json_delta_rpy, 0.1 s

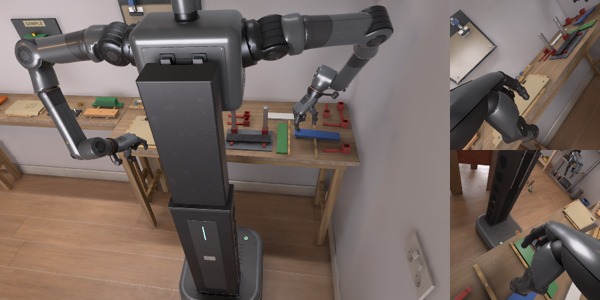R 309 -381 936, 0 -18 -98, -37 92 -16, 40, tips 16 8 123, 27 84 125, 6 44 75, -13 40 67. L 102 303 943, 30 -7 -95, -86 41 -30, 32, tips 17 -13 123, 26 -79 125, 6 -44 75, -13 -40 67. Base. Camera -735 -212 1772, 72 13 -68, 11 -99 -7

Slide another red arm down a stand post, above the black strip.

{"right": {"position": {"x": -1.7, "y": -16.3, "z": -4.2}, "rotation": {"roll": -0.5, "pitch": 1.2, "yaw": 6.0}}}
